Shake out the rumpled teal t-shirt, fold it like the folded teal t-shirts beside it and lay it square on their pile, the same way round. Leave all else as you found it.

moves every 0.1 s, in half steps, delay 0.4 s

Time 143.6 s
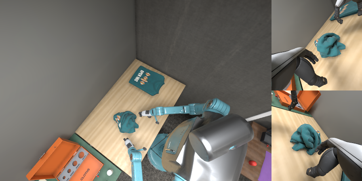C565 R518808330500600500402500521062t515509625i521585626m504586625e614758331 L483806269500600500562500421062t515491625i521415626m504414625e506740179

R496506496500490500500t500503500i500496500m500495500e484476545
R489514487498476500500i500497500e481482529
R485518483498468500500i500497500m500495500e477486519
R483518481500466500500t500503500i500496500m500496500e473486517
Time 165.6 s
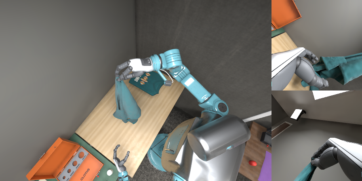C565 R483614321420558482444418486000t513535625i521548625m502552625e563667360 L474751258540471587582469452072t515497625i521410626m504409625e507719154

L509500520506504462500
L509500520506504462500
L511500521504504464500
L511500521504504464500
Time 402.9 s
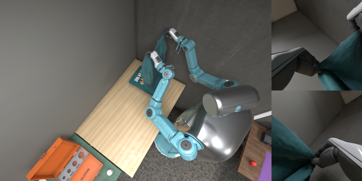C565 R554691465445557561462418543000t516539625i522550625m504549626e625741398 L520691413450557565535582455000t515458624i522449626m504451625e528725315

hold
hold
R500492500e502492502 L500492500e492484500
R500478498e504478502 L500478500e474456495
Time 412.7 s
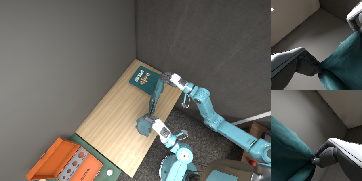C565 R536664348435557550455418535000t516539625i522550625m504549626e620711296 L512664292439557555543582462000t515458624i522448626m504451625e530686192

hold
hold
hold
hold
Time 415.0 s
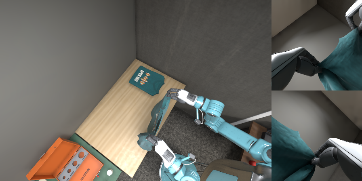C565 R544666320438570536438429533000t516539625i522550625m504549626e622714294 L516666265450570551548572450000t515458624i522448626m504451625e521691175

R517504439494492490500 L507504444492504492500
R517504441494490490500 L507504442492504492500
R515504441494490490500 L509504442492502492500e488494463
R515504439494490490500 L509504444492502494500
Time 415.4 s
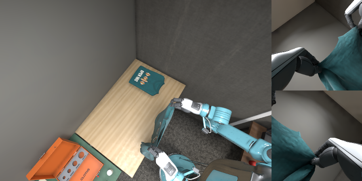C565 R547667308440574530433433532000t516539625i522550625m504549626e621714294 L517667255454574548550567445000t515458624i522448626m504451625e519691169

R517504439494490492500 L507504444492504494500
R517504439494490492500 L507504444490504492500
R515508443494492490500e489480512 L506508448490502492500
R510530464496496490500e523490529 L505530468492500492500
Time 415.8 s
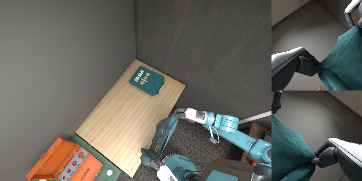C565 R551669293445580523425440529000t516539625i522550625m504548626e616712292 L519669241460580545553560440000t515458624i522448626m504451625e516691159

R504554490496500490500e543514522 L503554488492498494500
R502566500494502490500e544532502 L502564500492496494500
R500566500494504490500 L502566502492496494500
R500566498496504490500 L500566500492496492500
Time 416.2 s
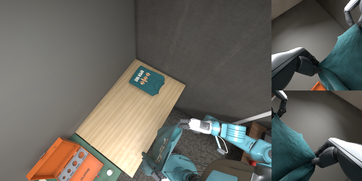C565 R554671282448584518421445527000t516539625i522550625m504548626e613710292 L521671231465584541554554436000t515458624i522448626m504451625e515691154

R500566498496504490500 L500566498492496492500
R500566498496504490500 L502566500492496494500
R502568500496504490500 L502568500490496494500
R502568500496502490500 L502566500492496494500
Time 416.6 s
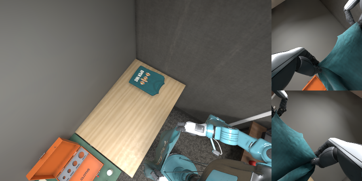C565 R555685282455588516417453530000t516539625i522550625m504548626e622715294 L521685230468588536558548434000t515458624i522448626m504451625e518698149

R498562502498502492500 L498562502494496494500
R481538511500504498500 L481538511498496498500
R465514522502506504500 L463514522502496502500
R457502526502504506500 L455502530504496504500e494492504
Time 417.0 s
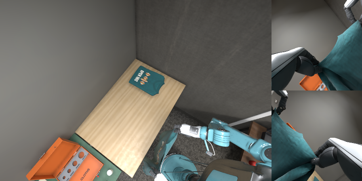C565 R555699281462591515415460534000t516539625i522550625m504548626e630722291 L522699230472591529563541434000t515458624i522448626m504451625e521705146

R457500528502504506500 L453500530504496504500
R457498528504504506500 L455498528506496504500
R457498526504504506500 L457498528506496506500
R457500526504506508500 L455498530506494506500
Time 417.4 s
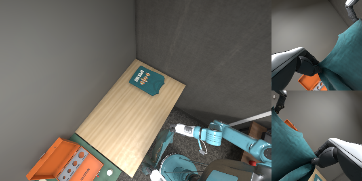C565 R551706284463592516416460536000t516539625i522550625m504548626e634725288 L517706233472592528565540435000t515458624i522448626m504451625e524709144

R461500526504506508500 L457500528506496504500
R475500517 L473500517504498502500
hold
hold
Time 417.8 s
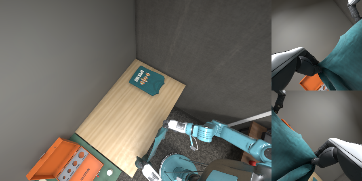C565 R541706290460590519419456538000t516539625i522550625m504548626e630724288 L507706239467590530565544439000t515458624i522448626m504451625e523707146

hold
hold
hold
hold
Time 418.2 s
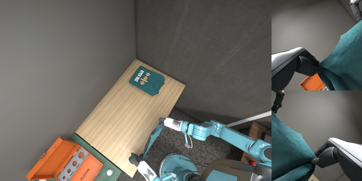C565 R536706293458588521421453539000t516539625i522550625m504548626e628724288 L502706242466589531566547441000t515458624i522448626m504451625e523707148

hold
hold
hold
hold
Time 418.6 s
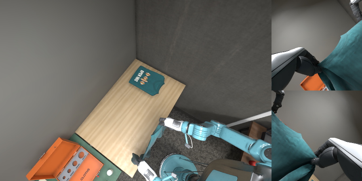C565 R536706293458588521421453539000t516539625i522550625m504548626e629724288 L502706242466588531566547441000t515458624i522448626m504451625e523707147

hold
hold
hold
hold
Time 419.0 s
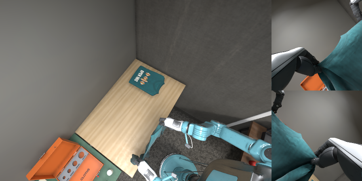C565 R537706293458588521421453539000t516539625i522550625m504548626e629724288 L502706242466588531566547441000t515458624i522448626m504451625e523707147

hold
hold
hold
hold
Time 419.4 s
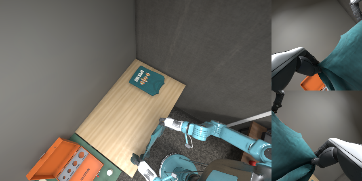C565 R537706293458588521421453539000t516539625i522550625m504548626e629724288 L502706242466588531566547441000t515458624i522448626m504451625e523707147

hold
hold
hold
hold
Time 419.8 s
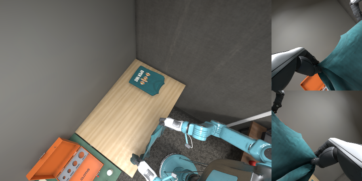C565 R537706293458588521421453539000t516539625i522550625m504548626e629724288 L502706242466588531566547441000t515458624i522448626m504451625e523707147

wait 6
B500499500
B500492500
B500477499
B500462499
B500453499
B500452499
B500458499
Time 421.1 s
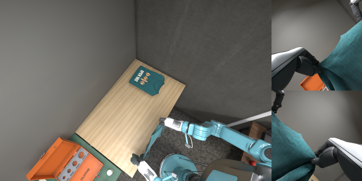C565 R537706293458588521421453539000t516539625i522550625m504548626e629724289 L502706243466588532566547441000t515458624i522448626m504451625e524707149

B500471499
R494498492 B500488500
hold
hold
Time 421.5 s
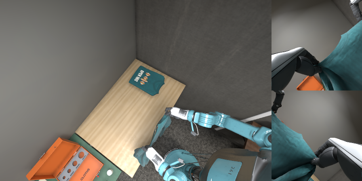C565 R550706313458588521421453539000t516539625i522550625m504548626e643724308 L516706263466589531565547440000t515458624i522448626m504451625e536707169

hold
hold
hold
hold
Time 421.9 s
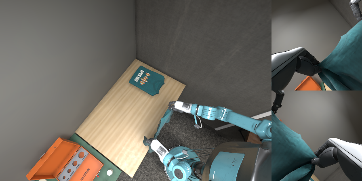C565 R553706317458588521421453539000t516539625i522550625m504548626e645724311 L518706267466589531565547440000t515458624i522448626m504451625e538707171

hold
hold
hold
R488518509 L490510510
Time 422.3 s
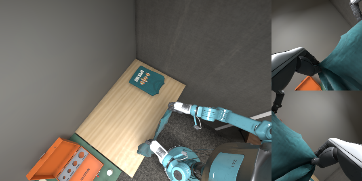C565 R553706317458588521421453539000t516539625i522550625m504548626e644724311 L518706266466588532565547440000t515458624i522448626m504451625e538707171

R475534517500502502500 L475520517502498502500
R469542519502502502500 L467524518502496502500
R467542518502502502500 L467524518502496502500
R469540521 L469522521502498502500
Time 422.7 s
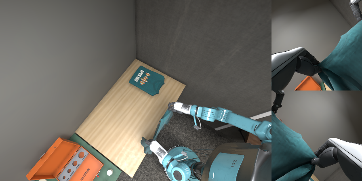C565 R552706316458588521421453539000t516539625i522550625m504548626e644724311 L518706266466588532565547440000t515458624i522448626m504451625e538707171

R469540519502502502500 L471522521502498502500
R469540519502502504500 L471522519502496502500
R471538517 L471522517502496502500
R483524511 L481514511
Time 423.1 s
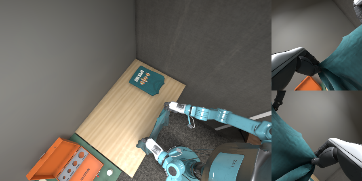C565 R545715321457588522422452540000t516539625i522550625m504548626e645726309 L511711270464588532566548442000t515457624i522448626m504451625e539709173

hold
hold
hold
hold
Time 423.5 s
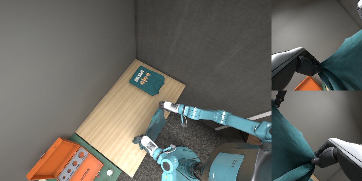C565 R540723324456587523423450540000t516539625i522550625m504548626e644726307 L505716274462587532567549444000t515457624i522448626m504451625e540710175

hold
hold
R500504500 L500504500
R500510500e498514496 L500510500e504518502
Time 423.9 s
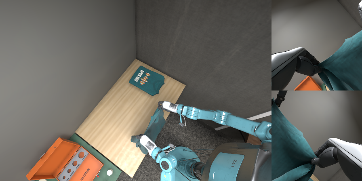C565 R539724325456587523423450540000t516539625i522550625m504548626e644727307 L504716274462587532567550444000t515457624i522448626m504451625e540710175

R500518500e496524492 L500518500e508532506
R500524500e496532492 L500524500e510540506
R498530502e496536494 L500530500e510544506
R500538500e496542494 L502538500e510552506
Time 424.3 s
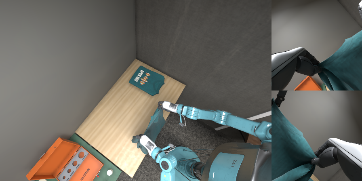C565 R539724325456587523423450540000t516539625i522550625m504548626e644727307 L504716274462587532567550444000t515457624i522448626m504451625e540710175

R500544500e498546494 L500544500e510556504
R500548500e500548492 L500548500e510556504
R500550500e500548492 L500548500e510554504
R500548500e500546494 L500548500e508552504
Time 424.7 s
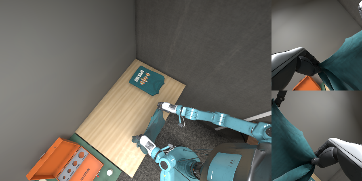C565 R539729325456587523423450540000t516539625i522550625m504548626e644733305 L504722274462587532567550444000t515457624i522448626m504451625e542718176

R500542500e498544496 L500542500e506550504
R500540500e498544498 L500540500e504548504
R500540500e498544498 L500540500e504548504
R500538500e496544498 L500538500e502546504
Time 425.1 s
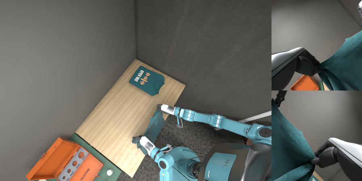C565 R539740325456587523423450540000t516539625i522550625m504548626e644743303 L504732274462587532567550444000t515457624i522448626m504451625e545730177

R500540500e496544498 L500540500e502548504
R500542500e498546498 L500544500e504550504
R500542500e498546498 L500542500e504550504
R500542500e498546498 L500542500e502548504
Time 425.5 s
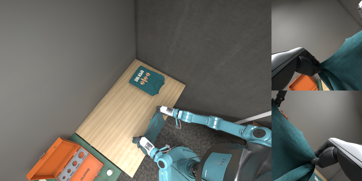C565 R539750325456587523423450540000t516539625i522550625m504548626e643755303 L504742274462587532567550444000t515457624i522448626m504451625e546743178

R500542500e498546498 L500542500e502548504
R500540500e496546498 L500540500e502548504
R500540500e496544500 L500538500e500548506
R500544500e498546500 L500544500e502550504
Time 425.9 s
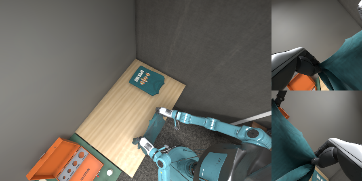C565 R539758325456587523423450540000t516539625i522550625m504548626e643762302 L504750274462587532567550444000t515457624i522448626m504451625e546752179

R500544500e496546500 L500544502e502550504
R500542500e496546498 L500542502e502550506
R500542500e496546498 L500542500e502550504
R500542500e496546498 L500542498e502550504
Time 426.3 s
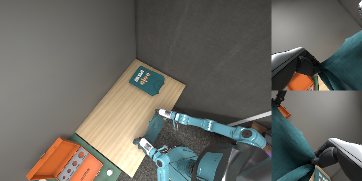C565 R539767325456587523423450540000t516539625i522550625m504548626e642772302 L504759274462587532567550444000t515457624i522448626m504451625e546762180

R500540500e496546500 L500540500e500548504
R500544502e496546500 L500542500e500548506
R500542502e496546500 L500542500e500550506
R500542500e496548500 L500542500e502550506
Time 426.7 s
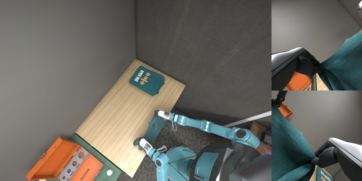C565 R539777325456587523423450540000t516539625i522550625m504548626e642785301 L504770274462587532567550444000t515457624i522448626m504451625e547775181

R500542500e496546500 L500542500e502550506
R500542500e496546500 L500540500e500548506
R500540500e494546500 L500540500e500548506
R500542500e494548498 L500542500e502550506
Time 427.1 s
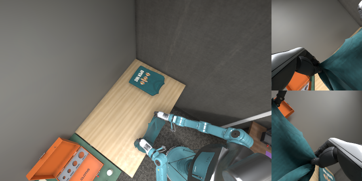C565 R539785325456587523423450540000t516539625i522550625m504548626e641792301 L504778274462587532567550444000t515457624i522448626m504451625e547783181

R500542500e494548498 L500544500e502552508
R500542498e494548500 L500542500e502552508
R500542500e494548500 L500542500e502552508
R500542500e494548498 L500544500e502552508
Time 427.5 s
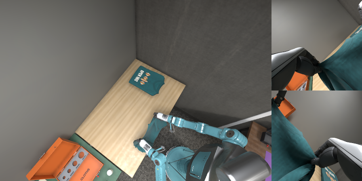C565 R539794325456587523423450540000t516539625i522550625m504548626e641802301 L504786274462587532566550444000t515457624i522448626m504451625e547794183

R500540500e494548498 L500542500e502552508
R500540500e494548500 L500540500e502552510
R500538500e492548500 L500538500e501552512
R500532500e490546500 L500532500e499550514
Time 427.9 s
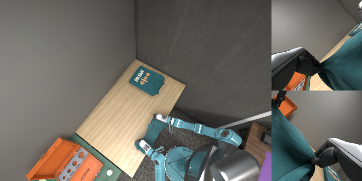C565 R539803325456587523423450540000t516539625i522550625m504548626e640813301 L504796274462587532567550444000t515457624i522448626m504451625e547805184

R500526500e488540499 L500524500e499544514
R500518500e492530498 L500516500e503532512
R502510500e496516496 L500510500e508520508
Re498506496 L502506498e510510504
